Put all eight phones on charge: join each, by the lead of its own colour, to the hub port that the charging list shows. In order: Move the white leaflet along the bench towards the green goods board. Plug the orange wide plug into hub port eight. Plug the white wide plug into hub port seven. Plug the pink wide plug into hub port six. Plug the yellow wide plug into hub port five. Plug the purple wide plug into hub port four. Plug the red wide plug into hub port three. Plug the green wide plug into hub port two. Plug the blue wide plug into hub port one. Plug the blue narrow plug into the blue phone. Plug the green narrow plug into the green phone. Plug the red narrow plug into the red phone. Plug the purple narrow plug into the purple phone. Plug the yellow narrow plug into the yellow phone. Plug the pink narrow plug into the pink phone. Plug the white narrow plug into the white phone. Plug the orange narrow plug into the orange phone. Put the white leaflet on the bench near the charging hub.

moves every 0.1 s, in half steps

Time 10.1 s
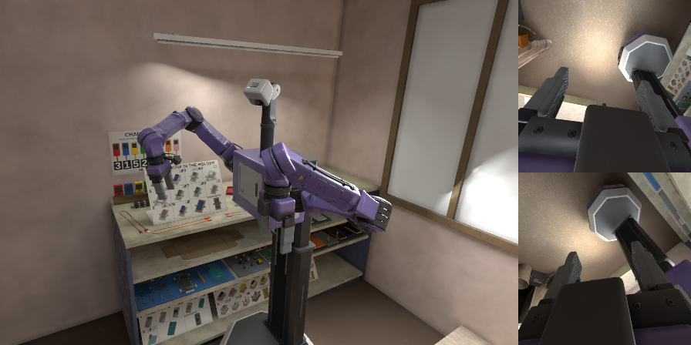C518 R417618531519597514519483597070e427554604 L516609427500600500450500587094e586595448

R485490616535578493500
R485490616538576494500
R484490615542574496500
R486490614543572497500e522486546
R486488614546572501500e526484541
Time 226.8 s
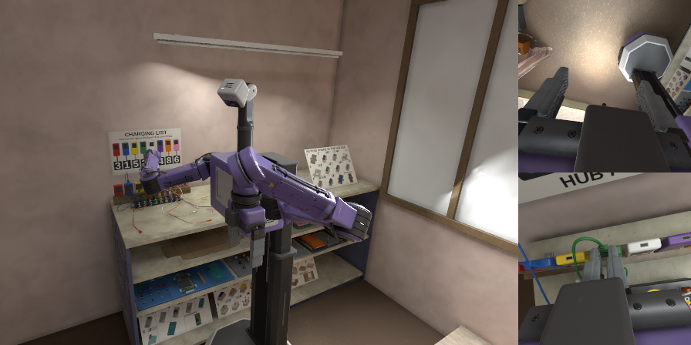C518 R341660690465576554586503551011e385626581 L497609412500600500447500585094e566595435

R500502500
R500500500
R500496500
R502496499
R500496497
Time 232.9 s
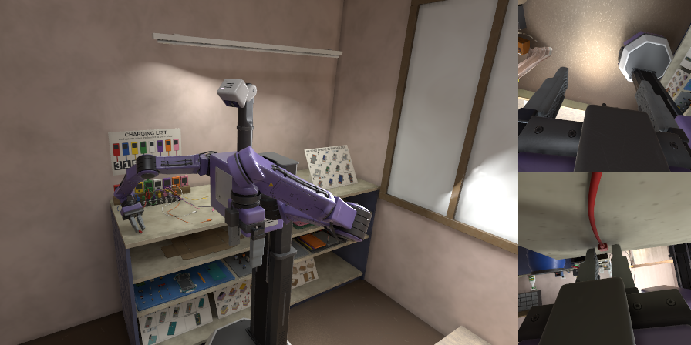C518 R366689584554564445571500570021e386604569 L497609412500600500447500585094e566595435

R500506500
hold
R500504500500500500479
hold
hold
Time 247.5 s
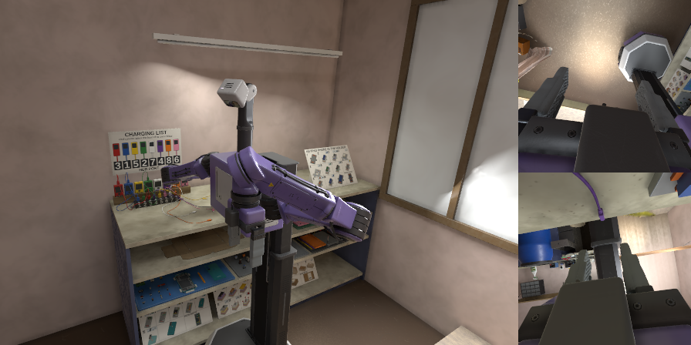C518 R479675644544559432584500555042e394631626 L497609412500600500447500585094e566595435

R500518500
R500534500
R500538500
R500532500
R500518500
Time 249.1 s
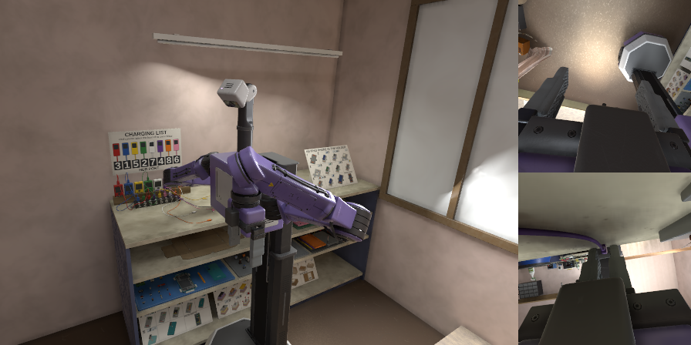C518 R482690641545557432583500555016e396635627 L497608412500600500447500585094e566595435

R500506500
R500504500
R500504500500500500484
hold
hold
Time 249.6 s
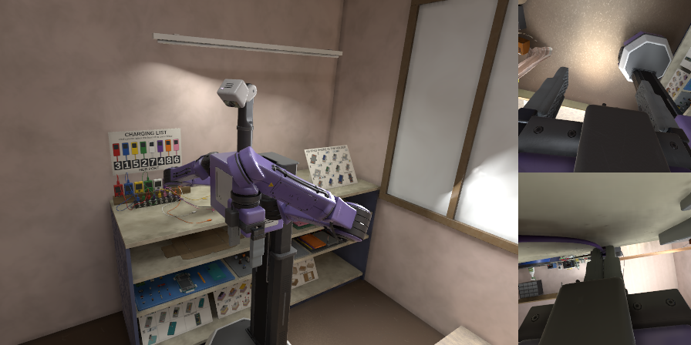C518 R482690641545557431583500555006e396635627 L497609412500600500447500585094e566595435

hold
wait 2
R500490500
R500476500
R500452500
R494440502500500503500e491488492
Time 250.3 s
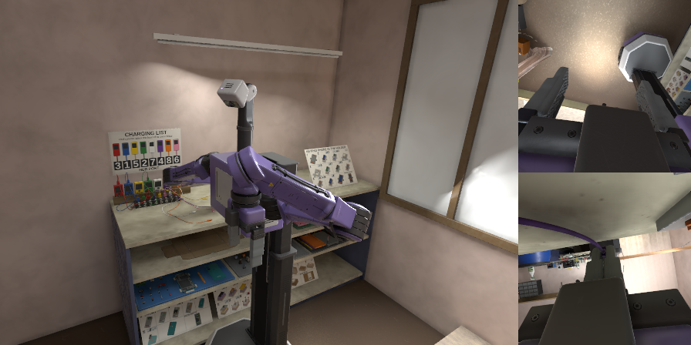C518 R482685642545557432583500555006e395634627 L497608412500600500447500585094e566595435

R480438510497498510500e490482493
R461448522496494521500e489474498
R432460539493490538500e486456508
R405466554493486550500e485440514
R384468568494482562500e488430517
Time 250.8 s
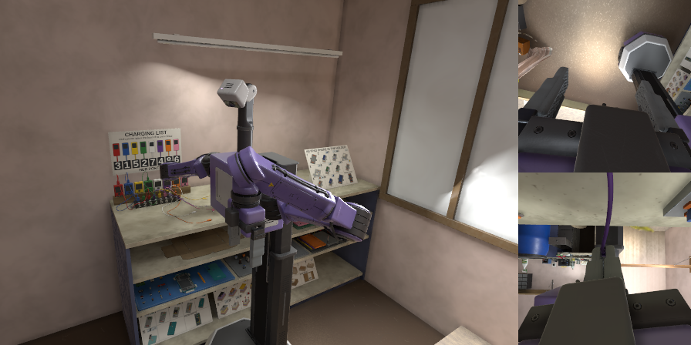C518 R472675647538563433578517560006e392627626 L497609412500600500447500585094e566595435

R373466574495478569500e490426517
R366466579498476574500e494424519
R365466580501474574500
R363464581506472574500
R363464581509470571500
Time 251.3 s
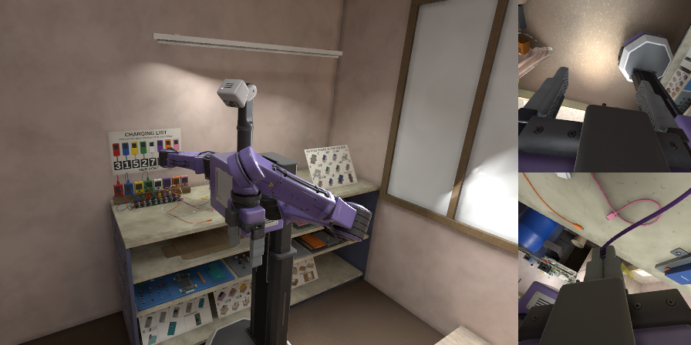C518 R440667666511578438542553574006e391610629 L497608412500600500447500585094e566595435

R363464581513470570500e509430516
R363464581516468568500e512442516
R363462581521466567500e516440518
R362462582525466566500
R362462582527466565500
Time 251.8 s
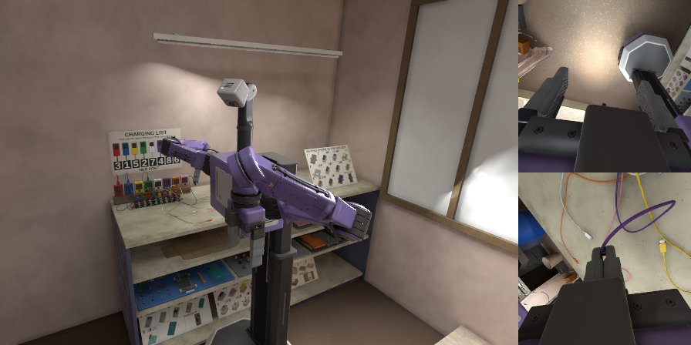C518 R410659683485584449495551586006e393596633 L497608412500600500447500585094e566595435

R363460584530466563500e525458523
R361460585534466562500e527464525
R363460584537466559500e525474523
R372464577537470552500e520492523
R388472567535474543500e514506519
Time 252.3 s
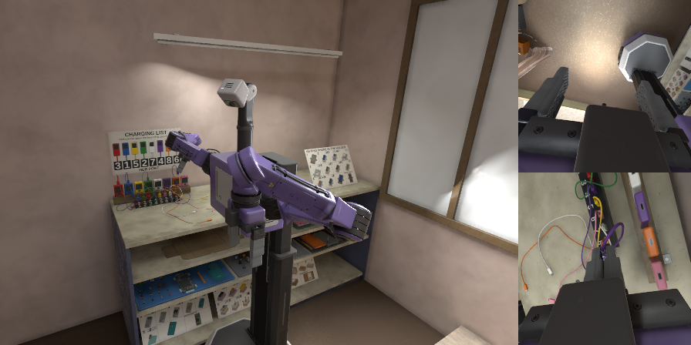C518 R382651701460584463456519588006e399590639 L497609412500600500447500585094e566595435

R407488550527480532500e510516513
R426508531520488523500
R442526516510494513500
R455538507
R467536503
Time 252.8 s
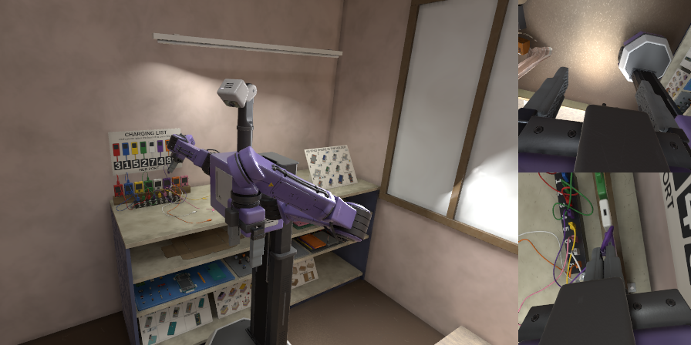C518 R368654706452582468448503585006e400594642 L497609412500600500447500585094e566595435

R477528500
R487516500
hold
hold
hold
R499504498504500502500
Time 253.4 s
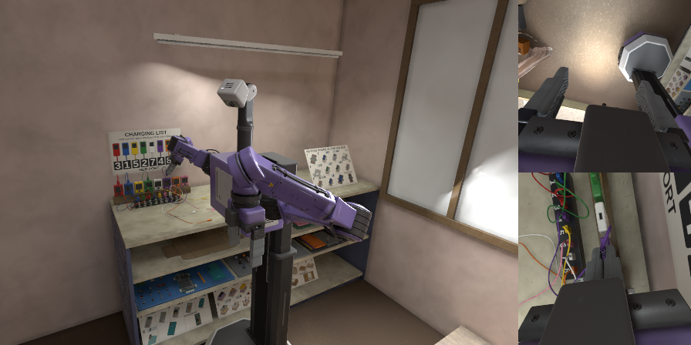C518 R365657706452582468448503585006e400596642 L497609412500600500447500585094e566595435

R496510498505500504500
hold
R499506498
R500504500
R500508500
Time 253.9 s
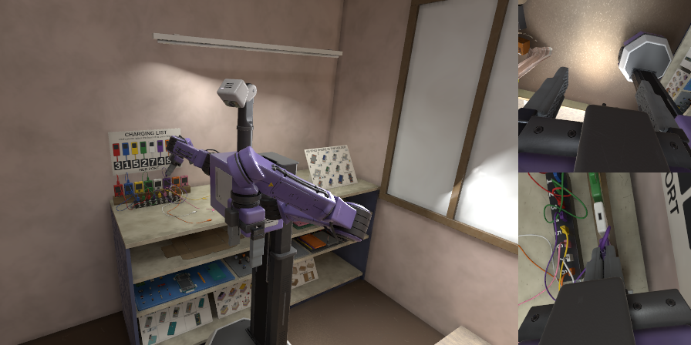C518 R365658706451582470448500585006e399596641 L497609412500600500447500585094e566595435

hold
hold
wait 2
R500500500
R500496500
hold
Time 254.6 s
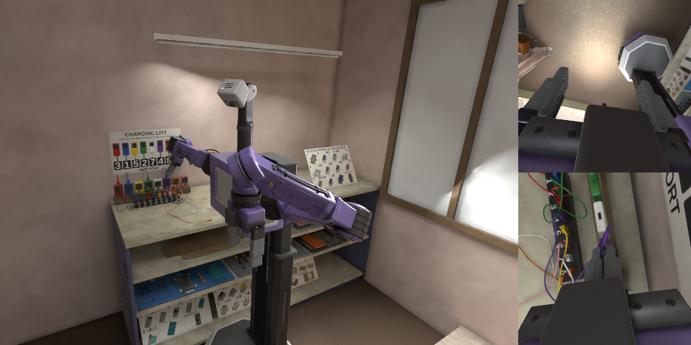C518 R365659706451582470448500585006e399596641 L497609412500600500447500585094e566595435

hold
hold
R501500502
R501504502
R500506500
R500512500
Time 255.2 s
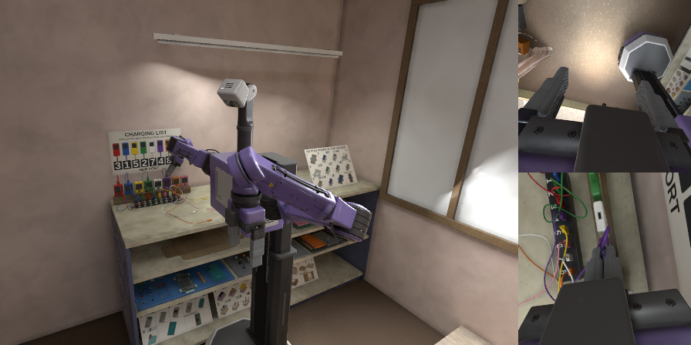C518 R365659706451582470448500585006e399596641 L497609412500600500447500585094e566595435

R499518498502500499500
R499522498502500496500
R499526498
R498524501
hold
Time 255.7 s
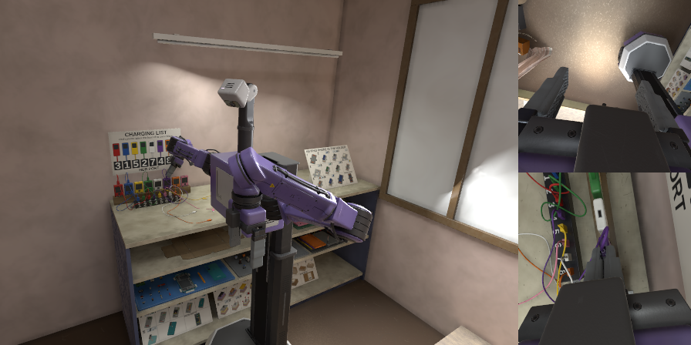C518 R365660706451582471448499586006e399597641 L498609411500600500447500585094e566595435

R498510501499500498500
R500504503
R500502503499500498500
hold
hold
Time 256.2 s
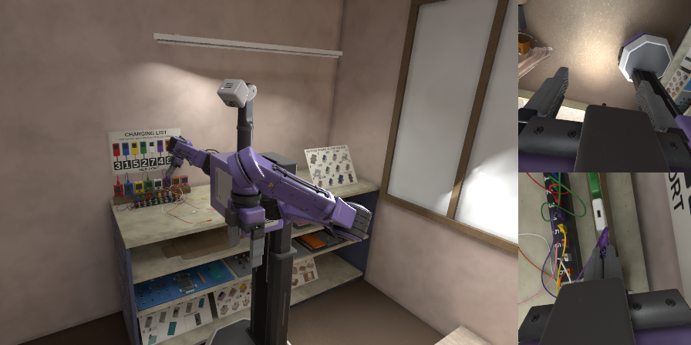C518 R365660706451582471448500585006e399597641 L497609412500600500447500585094e566595435

hold
R500502500500500500510
R500502500500500500507
R500500500
R505488504
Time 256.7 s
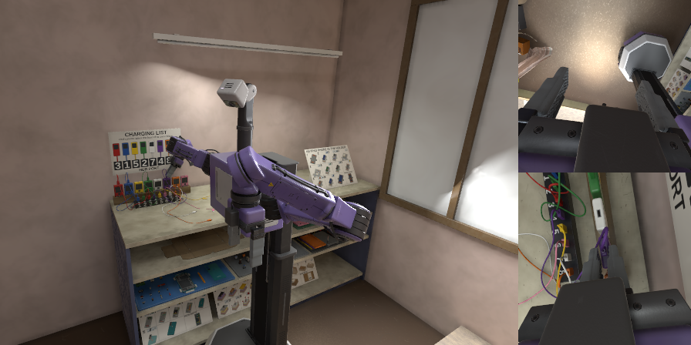C518 R365661706451582471448500586013e399597641 L497608412500600500447500585094e566595435

R513474508
R524456515
R530446517497502500500
R531450514493510498500e510484507
R529460505489522496500e502482499
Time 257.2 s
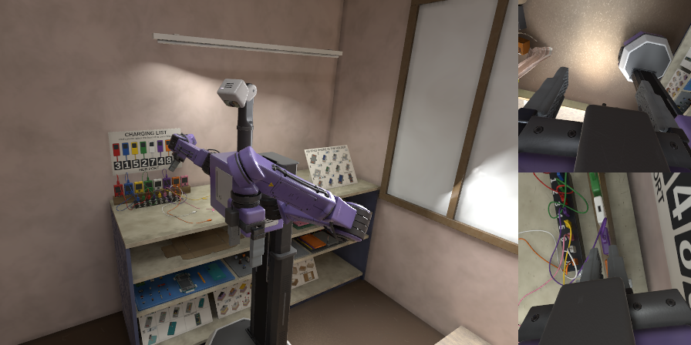C518 R370652709451582471450501586013e401593642 L497608412500600500447500585094e566595435

R525468493480538493500e493480488
R522468483472552489529
R523458477464564485500
R525444476461570485500
R526430475458572484500
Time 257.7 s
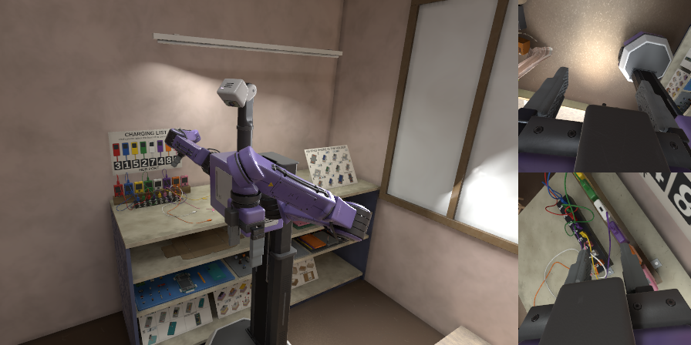C518 R375644706447580474487523596042e399586638 L497608412500600500447500585094e566595435

R526422475456572485500
R525424473455572487500e507440470
R525432473453572488500e510444470
R525452473452570489500e509454473
R526470475452570489500e509458476
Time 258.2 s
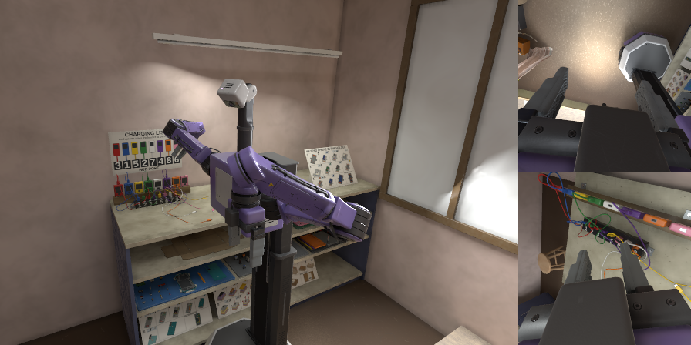C518 R381628700441578478540552575042e400573630 L497609412500600500447500585094e566595435

R526492475450570487500e507468480
R526506475450570490500e506472481
R525516473448568491500e504480485
R525520473448568491500
R525522476448566491500
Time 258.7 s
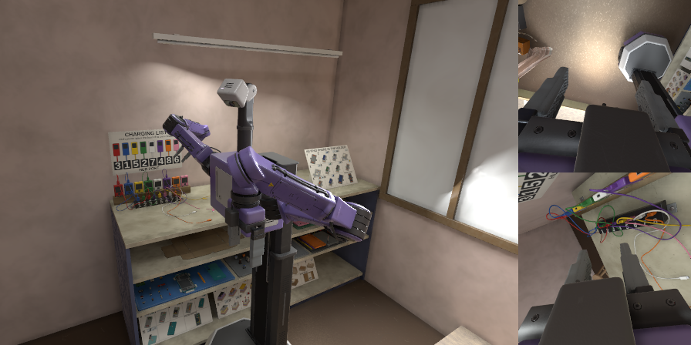C518 R387629694435574482573567514042e401567626 L497608412500600500447500585094e566595435

R526526475447566493500
R526540475445566494500e506490495
R526556475445566494500e502500503
R526580475445566494500e501510514
R526598475444564495500e504514525
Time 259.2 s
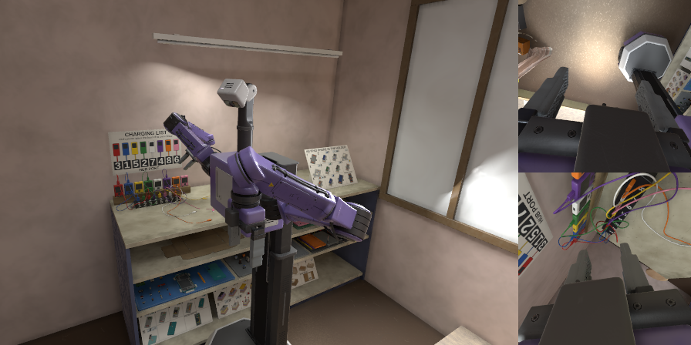C518 R393641689430571486567556451042e403565626 L497609412500600500447500585094e566595435

R526612475442564496500e506524538
R526618475442564496500e509530546
R526614475442562496500e512534549
R526608475443562498500
R525586476446556498500
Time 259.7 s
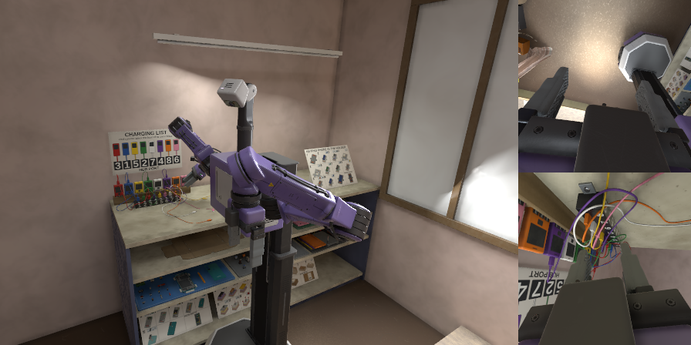C518 R398666683426566490533523408042e405572636 L497608412500600500447500585094e566595435

R521564479452550499500
R518540484463538501500
R513522488474526499500
R505510494487514500500
R502504499494506499500
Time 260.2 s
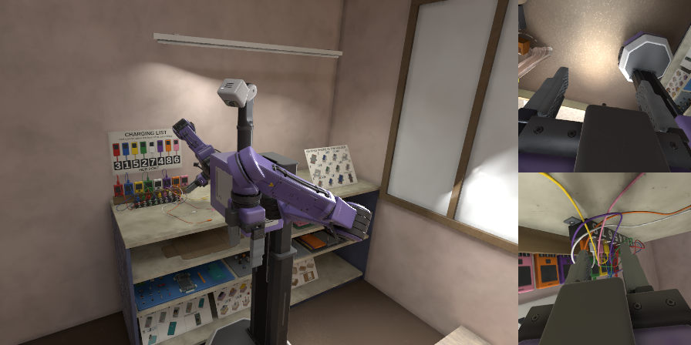C518 R401673680424564493510500400042e408574641 L497609412500600500447500585094e566595435

hold
R500500500
hold
hold
B492500499
B477500498
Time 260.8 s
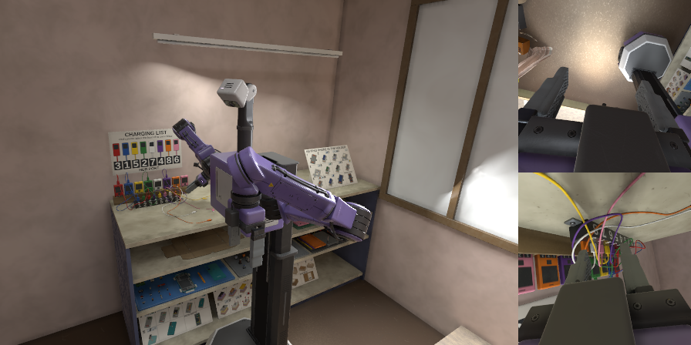C518 R402673681424565493509500400042e409574642 L498609412501600500447500585094e567595435

B461500496
B450500495
B446500494
B449500495
B460500495
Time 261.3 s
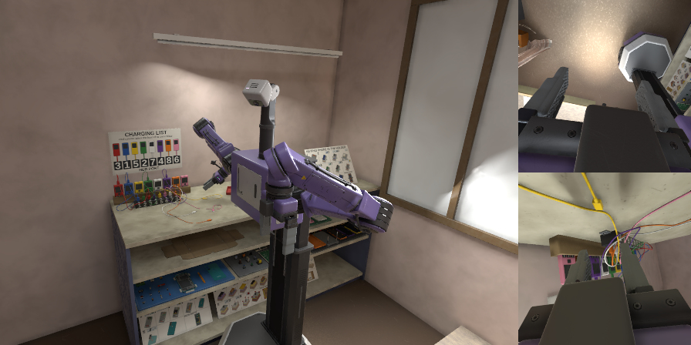C518 R424673695424564494508500400042e430574655 L517608425500600500448500586094e585595447

B476500497
hold
hold
hold
hold
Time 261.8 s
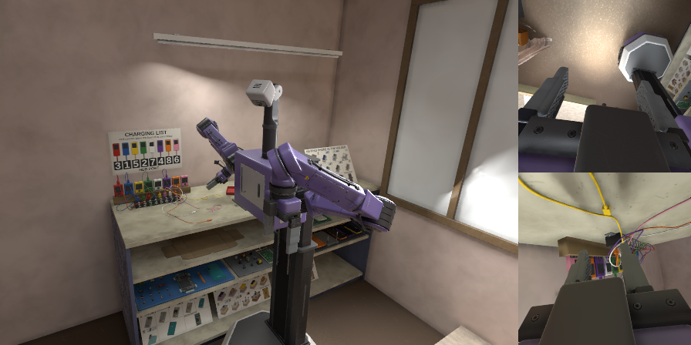C518 R429673698424564494508500400042e436574659 L519609428500600500449500586094e589595449

hold
hold
hold
hold
hold
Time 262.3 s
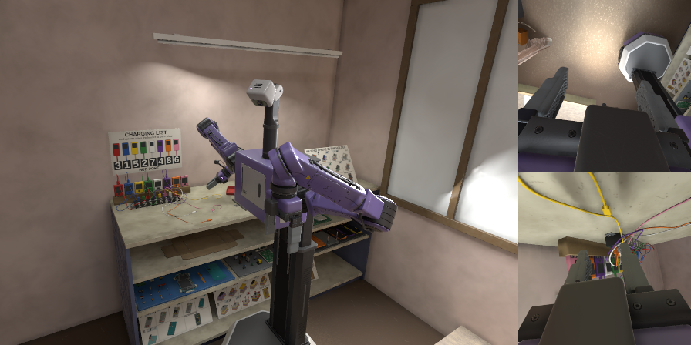C518 R429673698424564494508500400042e436574659 L520609428500600500449500586094e590595449

hold
hold
R494522495500496500479
R484546489500494500500
R472568483500492500500
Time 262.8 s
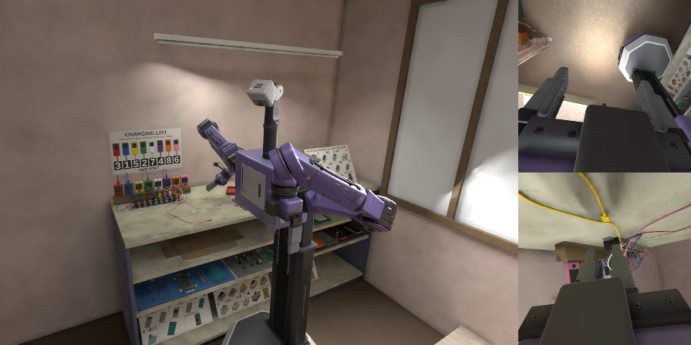C518 R428676697424564493510500400021e436576660 L520609428500600500449500586094e590595449

R467572483500494500500
R472564486
R481550492500498500500
R490534497
R496522498
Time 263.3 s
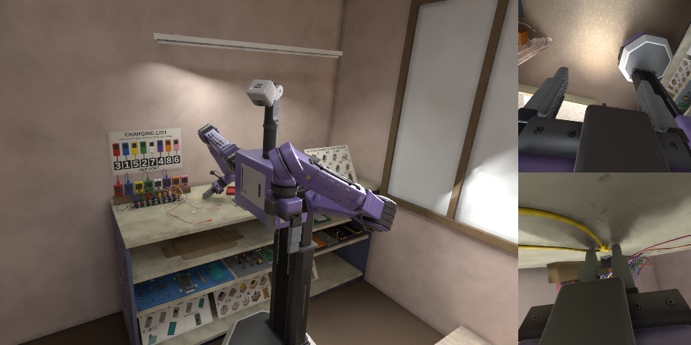C518 R423690695424564490513500401021e436583664 L520609428500600500449500586094e590595449

hold
R500504500
hold
R500504500499500498479
hold
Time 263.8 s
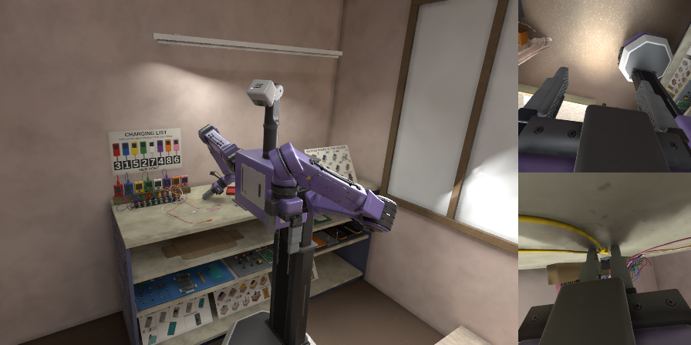C518 R423690695424564490513500401018e437584664 L520609428500600500449500586094e590595449

hold
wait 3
R518486501
R535468503
R534444505502500499500
R517434502503498500500
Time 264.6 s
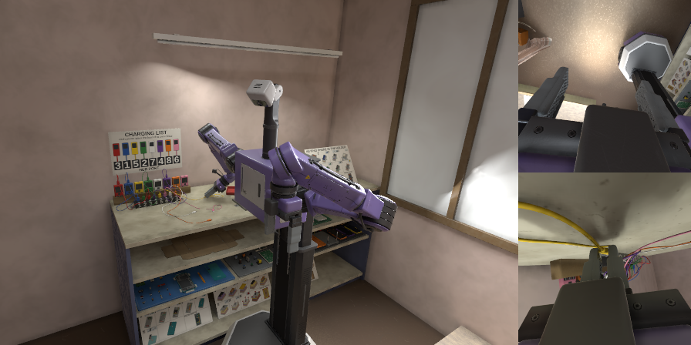C518 R426687695424565490513500401012e437582663 L520608428500600500449500586094e590595449

R490436497510494500500
R470444493520488500500
R445450487536480498500e466452433
R425446484552472496500e457450410
R409436479562464493500e450448385
